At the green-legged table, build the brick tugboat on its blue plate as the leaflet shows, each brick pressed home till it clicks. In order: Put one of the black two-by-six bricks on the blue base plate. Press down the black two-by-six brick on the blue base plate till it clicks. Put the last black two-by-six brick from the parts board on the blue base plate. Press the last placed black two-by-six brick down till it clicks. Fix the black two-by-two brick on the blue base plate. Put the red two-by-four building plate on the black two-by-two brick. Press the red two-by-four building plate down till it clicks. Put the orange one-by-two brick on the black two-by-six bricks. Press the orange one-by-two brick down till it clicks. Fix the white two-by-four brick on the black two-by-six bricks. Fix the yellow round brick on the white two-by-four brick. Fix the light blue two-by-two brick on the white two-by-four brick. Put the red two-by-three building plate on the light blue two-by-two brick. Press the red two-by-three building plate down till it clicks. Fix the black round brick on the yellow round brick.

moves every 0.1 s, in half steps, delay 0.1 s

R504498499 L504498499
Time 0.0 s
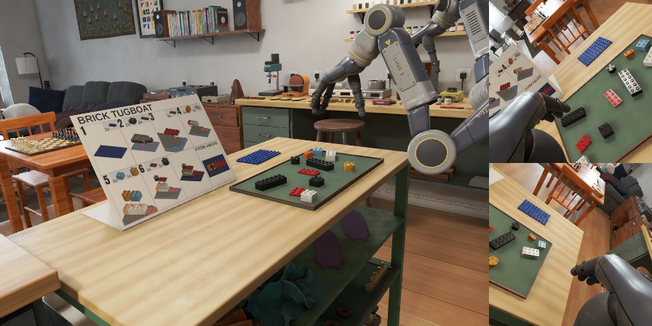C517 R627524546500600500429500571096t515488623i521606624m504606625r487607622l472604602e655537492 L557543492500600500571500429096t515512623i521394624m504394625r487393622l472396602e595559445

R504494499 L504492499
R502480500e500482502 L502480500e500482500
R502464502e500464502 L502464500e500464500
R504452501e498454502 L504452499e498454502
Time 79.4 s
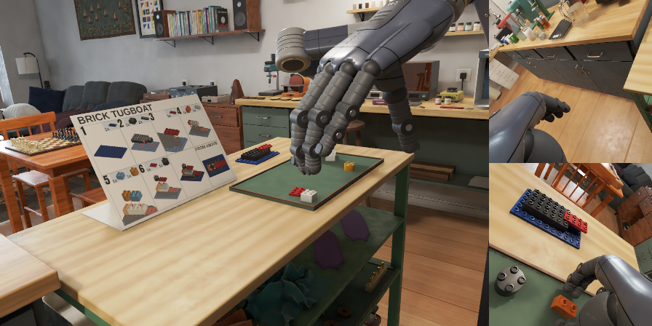C517 R550594578500600500434500575035t515521624i523572625m506572625r490540566l478539560e530505510 L524527340500600500597500526096t515512623i521394624m504394625r487393622l472396602e585543348

hold
Rt500505500i500496500m500495500
hold
Rt500505500i500496500m500495500
R502500500t500504500i500496500m500495500
Rt500504500i500496500m500495500
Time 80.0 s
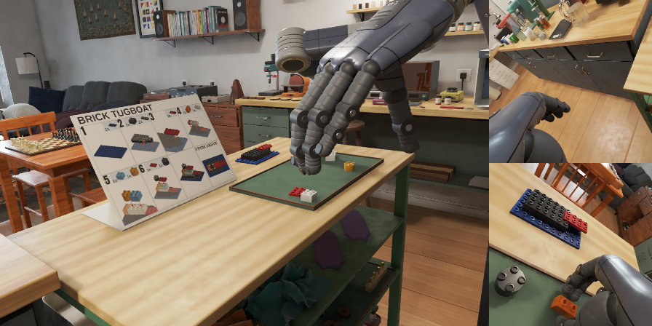C517 R550594578500600500434500575026t515526624i523568625m506567625r490540566l478539560e530505509 L524527340500600500597500526096t515512623i521394624m504394625r487393622l472396602e585543348

Rt500504500i500496500m500495500
Rt500504500i500496500m500495500
Rt500504500i500496500m500495500
Rt500504500i500496500m500495500
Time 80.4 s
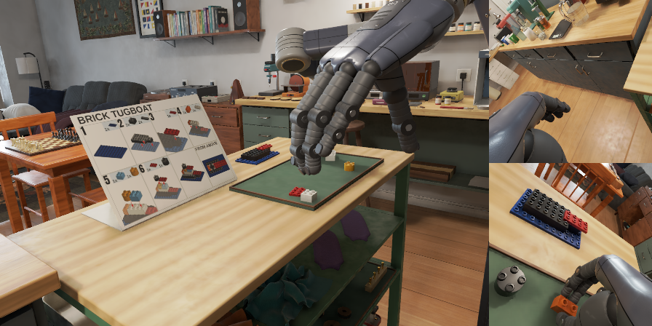C517 R550594578500600500434500575016t515531624i523563625m506561625r490540566l478539560e530505509 L524527340500600500597500526096t515512623i521394624m504394625r487393622l472396602e585543348

Rt499500500i500496500m500500499
R502492500i500495500m500501499
R502480500t500507498i500499499m500496498
R502464500t502514496i499498498m500493498r500500497l501501498
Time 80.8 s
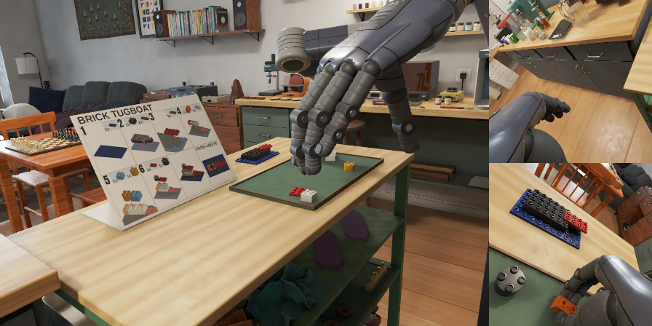C517 R550593578500600500434500575014t515531625i524559626m506560625r490540566l478539560e530504509 L524527340500600500597500526096t515512623i521394624m504394625r487393622l472396602e585543348

R500450500t502518495i499496498m500492498e495462491
R496452501t502516495i499494498m499492497r500500497l501500497e495460491
R490466501t501514495r500500497l500500498e496470488
R490482499i499493498m499491496r500500497l500500498
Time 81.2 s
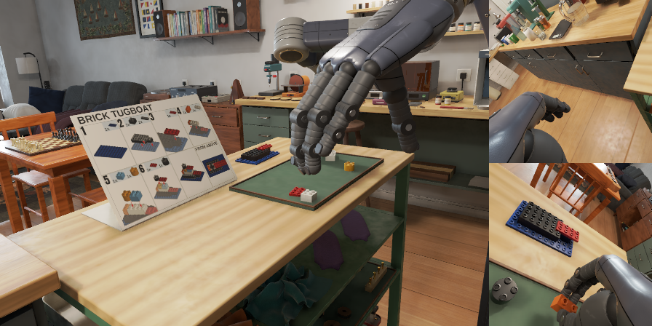C517 R549584579500600500434500575011t516534624i523561625m507559626r490540563l479540557e529498508 L524527340500600500597500526096t515512623i521394624m504394625r487393622l472396602e585543348

R494492501t501513496r500500497l500500498
hold
Rr500501497l500501498
hold
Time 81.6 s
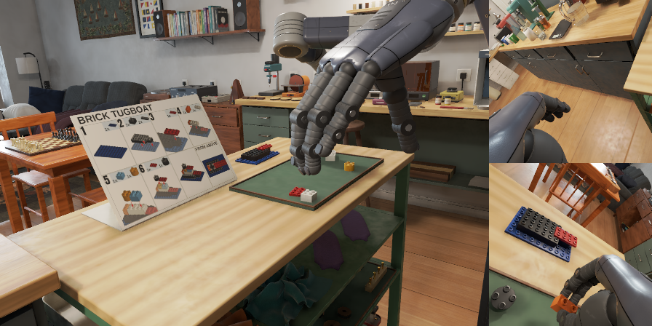C517 R547582579500600500434500575011t516533624i523560625m506558625r490540560l479540555e529495507 L524527340500600500597500526096t515512623i521394624m504394625r487393622l472396602e585543348

Rt501515495r500501498l500501498
hold
R496498499500504500500r499501498l500501498
R486492500500510500500
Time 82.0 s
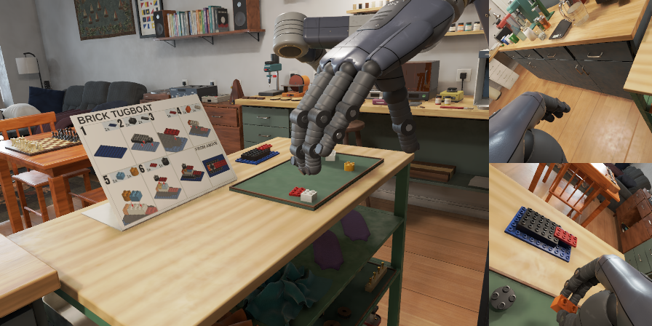C517 R547582579500600500435500576011t516533624i523560625m506558625r490541557l478541552e529495507 L524527340500600500597500526096t515512623i521394624m504394625r487393622l472396602e585543348

R474488502502516500500
R464486501502522500500t500514496r500502499
R458486502500530500500e497458462
R456486502498534500500e502450471
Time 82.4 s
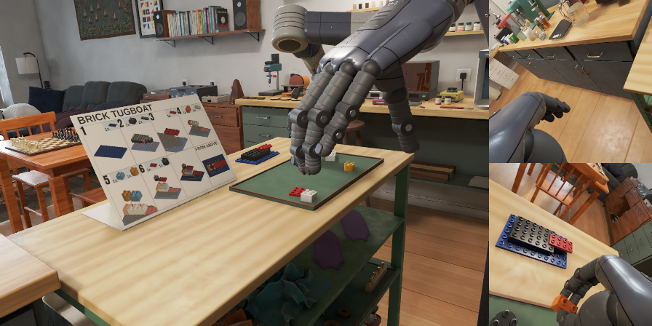C517 R540579579500600500446500584011t516533624i523560625m506558625r490543556l478542551e528492501 L524527340500600500597500526096t515512623i521394624m504394625r487393622l472396602e585543348

R456488504500534500500e505450477
R460492504500534500500e506456483
R464494501500532500500e507462491
R470496500500528500500e508466499
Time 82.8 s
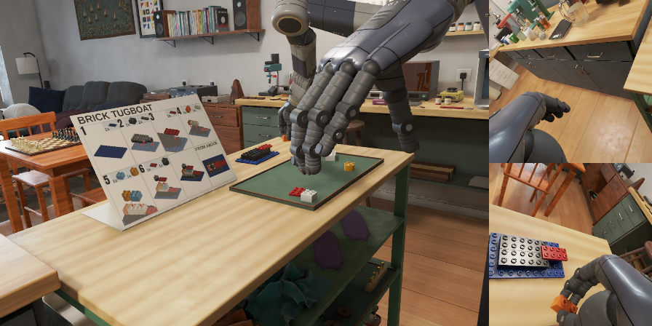C517 R531578580500600499470501596011t516533624i523560625m506558625r490543555l478542551e529481496 L524527340500600500597500526096t515512623i521394624m504394625r487393622l472396602e585543348

R474496502500524500500e509472505
R472496504500524500500e498504486
R472496504500524500500e484552458
R474500502500526500500e481578438
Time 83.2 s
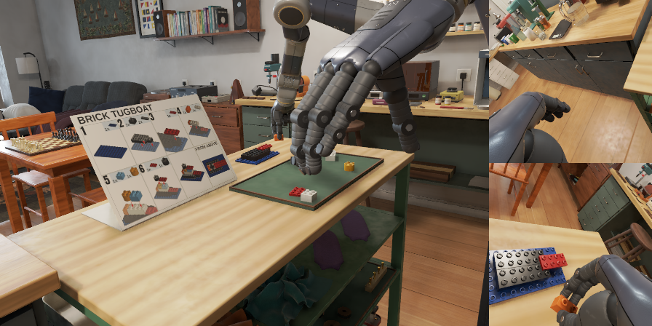C517 R523577581500600499489501599011t516533624i523560625m506558625r490543555l478542551e530477495 L524527340500600500597500526096t515512623i521394624m504394625r487393622l472396602e585543348

R470500500502530500500e486592445
R464500501500534500500
R462504503500536502500
R462508505500536502500
